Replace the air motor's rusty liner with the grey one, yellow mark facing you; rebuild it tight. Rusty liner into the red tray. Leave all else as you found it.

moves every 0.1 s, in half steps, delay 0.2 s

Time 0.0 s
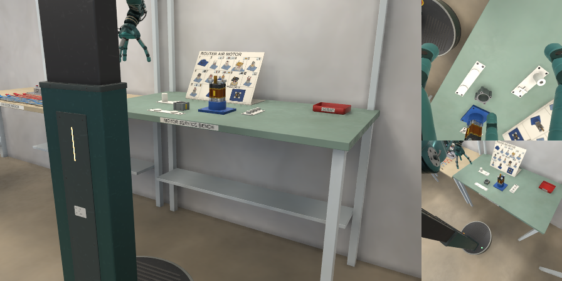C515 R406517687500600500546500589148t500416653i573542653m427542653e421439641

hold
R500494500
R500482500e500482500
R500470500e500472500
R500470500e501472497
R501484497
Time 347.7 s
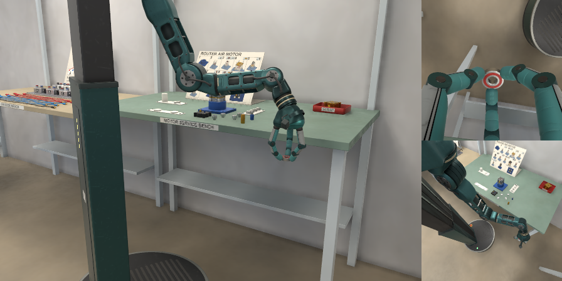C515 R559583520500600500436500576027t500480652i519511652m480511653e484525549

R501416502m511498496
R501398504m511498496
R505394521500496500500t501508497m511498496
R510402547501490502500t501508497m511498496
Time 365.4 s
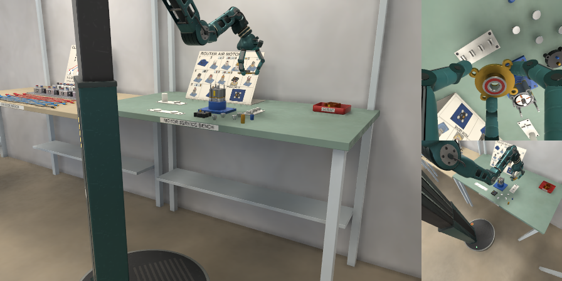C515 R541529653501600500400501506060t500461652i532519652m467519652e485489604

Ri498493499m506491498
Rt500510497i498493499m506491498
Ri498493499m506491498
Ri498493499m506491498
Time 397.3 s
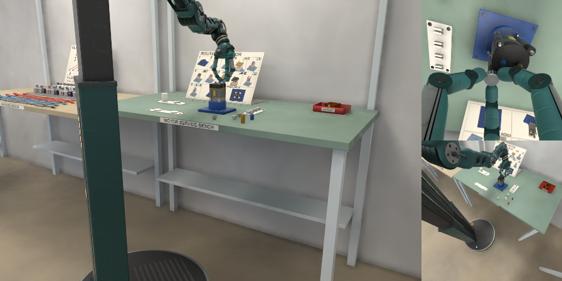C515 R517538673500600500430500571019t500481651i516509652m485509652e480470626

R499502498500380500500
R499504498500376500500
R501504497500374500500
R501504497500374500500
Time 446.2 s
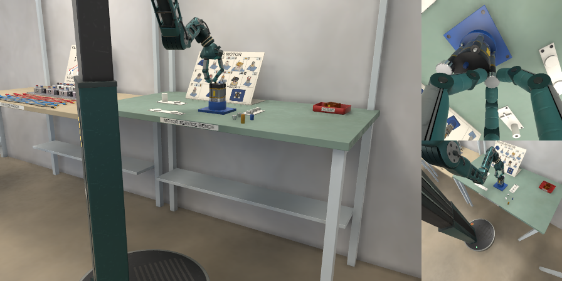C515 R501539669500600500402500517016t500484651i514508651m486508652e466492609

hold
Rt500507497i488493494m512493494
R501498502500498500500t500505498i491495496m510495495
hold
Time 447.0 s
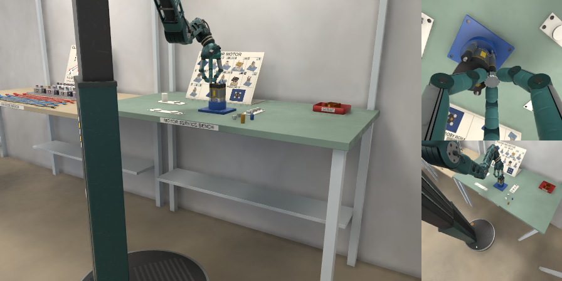C515 R501538669500600500413500549017t500484651i515509652m485508652e468487615

R499496498501396502500t500498500i501500499m498501500
R499496496500378500500i500500499
R501498497502374499500
R501502497502374499500m499501500
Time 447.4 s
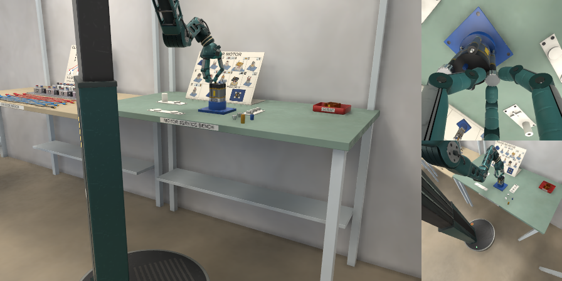C515 R501538670499600499400499509021t500481652i517510652m484509652e466492609

R502504499502390499500t500502501i499499501m503499500
R502504499502436499500i498499501
R500504500500480500500t500503501i497499501
R500502500500504500500t500502499i497498498m503498498
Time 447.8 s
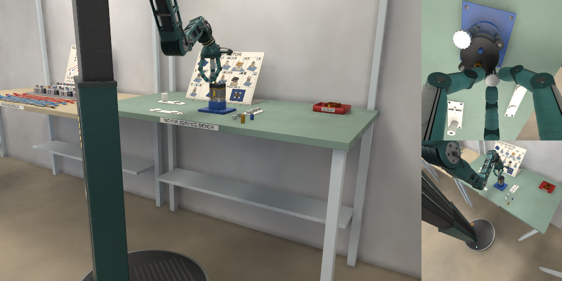C515 R501538669500600500428500431022t500481652i517510652m483510652e466499598

R500502500500522500500t500505497i492495495m509495495
R499502498501564502500t500507496i490494494m511494494
R500500500501604502500
R500500500500624500500
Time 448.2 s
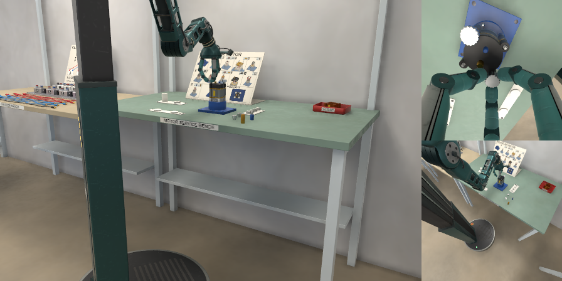C515 R501538669500600500430500428018t500483652i515509652m485509652e466499597

R500500500497626499500t500508496i489494494m511493494
R500500500498626501500t500509496i488493494m513492493
R501498502499610498500t500506497i492495496m509495496
R501498502499562498500t500501499i498499499m502499499
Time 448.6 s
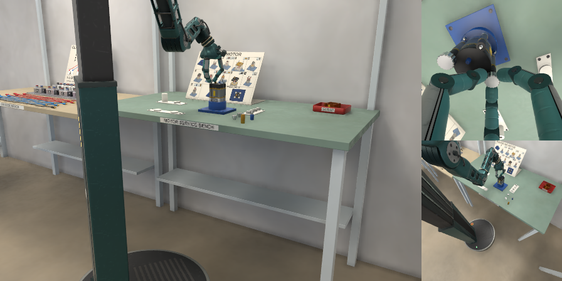C515 R501539669500600501400500499016t500484651i515508651m486508651e466494607

R500498500500500500500t500499500i501500500m499500500
R500496500501436502500t500499500i501501500m498501500
R500496500499394503500t500499500i501501500m498501500
R500498500500376500500t500499500
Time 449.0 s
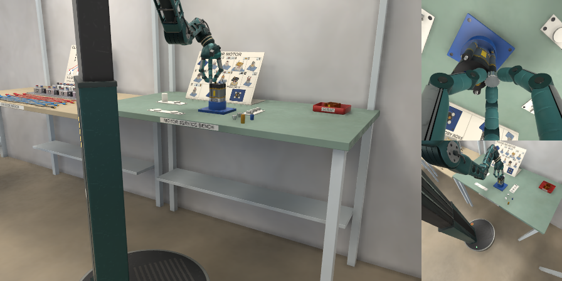C515 R501538669500600500410500543019t500483651i516509652m485509652e467488613

R500500500502374499500
R499500498502374499500
R502502499502390499500t500502501i498499501m502499501
R502502499502436499500t500503501i497498501
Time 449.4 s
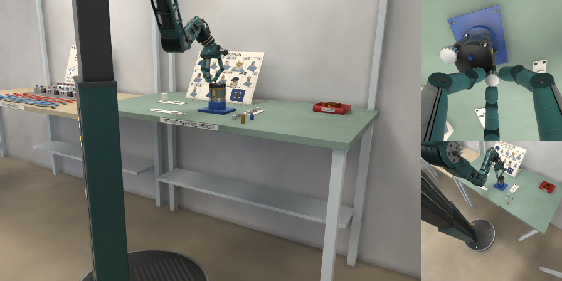C515 R501538669499600500406499465022t500481651i517510652m483510652e466497602

R500504500502480499500m503498501
R500502500500504500500t500502498i496498497m504498497
R500502500500522500500t500506496i491495494m510494494
R500502500500564500500t500508496i489493493m512493493
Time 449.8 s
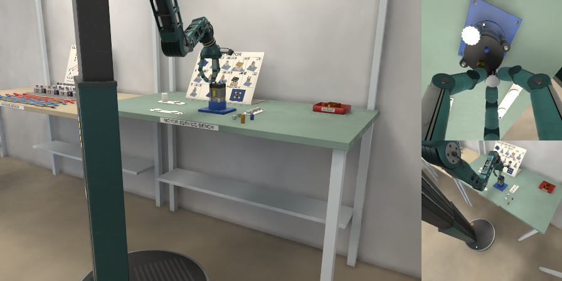C515 R501538669500600500434500425019t500483653i516509653m484509653e467499597

R500500500500604500500t500508496i488493493m512493493
R500500500500624500500t500508496m513492493
R498498501500626500500t500509495i487492493m514492492
R498498501500626500500
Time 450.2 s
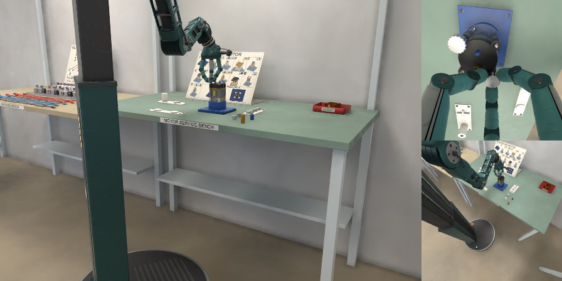C515 R501539669500600500415500447017t500484651i515509651m485509652e466498601

R500498500498612501500
R501498502497568499500t500509496
hold
hold
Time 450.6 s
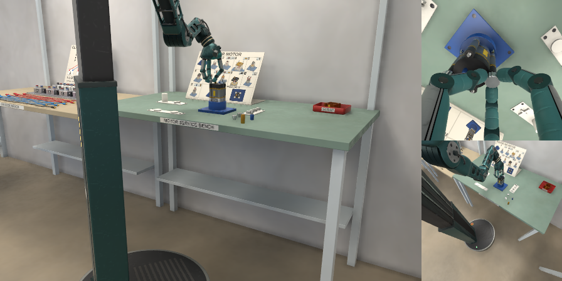C515 R501539669500600501408500539016t500484651i515508651m486508651e467489612

R500498500501494502500t500508496i488493493m512493493
R501498502501482502500t500504498i494497497m506497497
R499496503501442502500t500499500i501500500m499500500
R498494501500400500500
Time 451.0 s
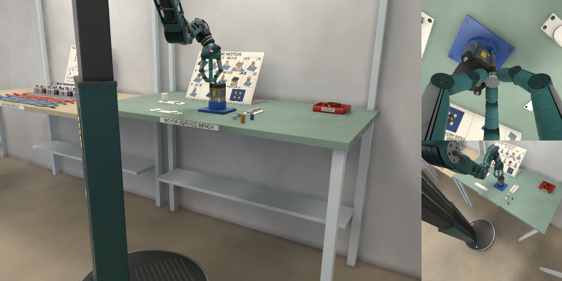C515 R501539669500600500412500548016t500484651i515508651m486508651e468487614

R499496498500378500500t500499500i501500500m498501500
R501498497500374500500
R501500497500374500500
R502502499502382499500t500498501i499499501m500500501
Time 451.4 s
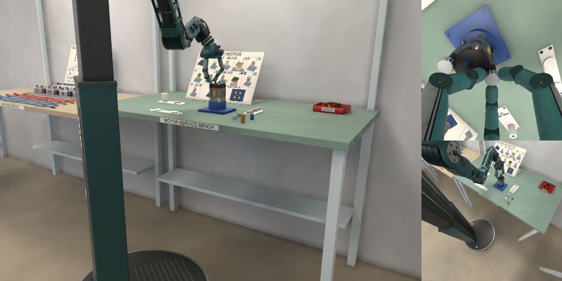C515 R501538670499600500400499491020t500482651i517510652m485509651e466494606

R502504499502426499500i497498501m502499501
R500504500502474499500i499499500m500500501
R499504498500502500500t500504499i495497497m505497498
R500502500500516500500t500509496i489494493m511494493
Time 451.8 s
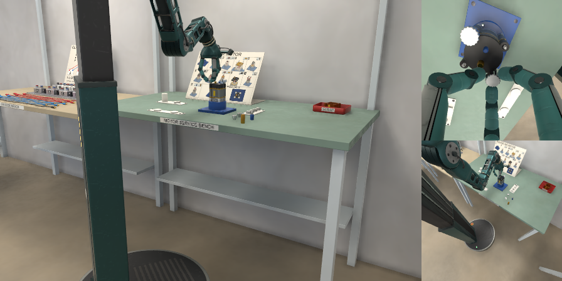C515 R501538669500600500434500425021t500481652i516509653m484509652e467499597

R500502500501556502500t500511495i485491491m515492491
R500500500501598502500i486492492
R500500500500620500500
R498500501497626499500
